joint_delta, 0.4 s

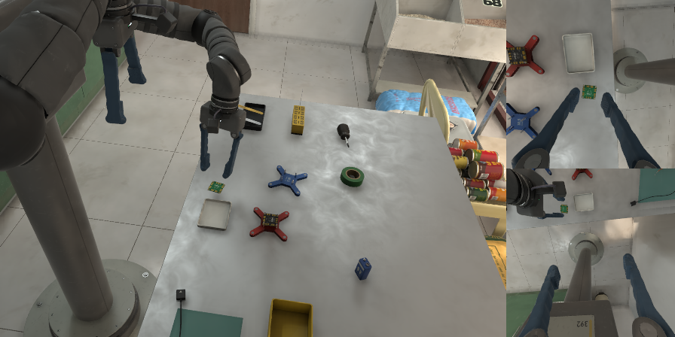R joints 111 33 -74 124 -105 127 -134, 327 -94 321, 0 0 -100, 9 -100 0, 124. L joints 73 26 -76 103 -132 108 -64, 476 21 70, -6 -19 -98, -97 23 1, 44. Camera 627 -699 730, -6 74 -67, 99 14 7

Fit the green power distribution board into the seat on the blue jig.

L476506508509480482534500
